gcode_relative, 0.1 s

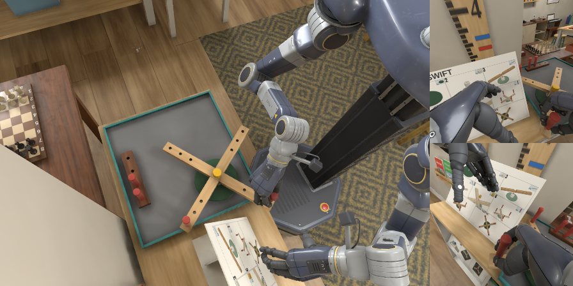R 374 100 116, -9 36 -93, 95 30 2, 9, tips 16 33 124, 24 57 125, 5 58 125, -10 43 56, -22 42 51. L 419 222 209, 0 -47 -88, -100 0 0, 96, tips 15 12 123, 21 -106 124, 4 -106 125, -13 -107 122, -28 -104 102. Base. Camera 634 192 985, -19 -34 -92, -91 40 4

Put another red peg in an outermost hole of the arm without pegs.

T1 G91 G1 X0.0 Y0.3 Z-0.3 A0.0 B0.0 C0.0 S0.0
T1 M100 (thumb) -1.6 -0.9 0.7
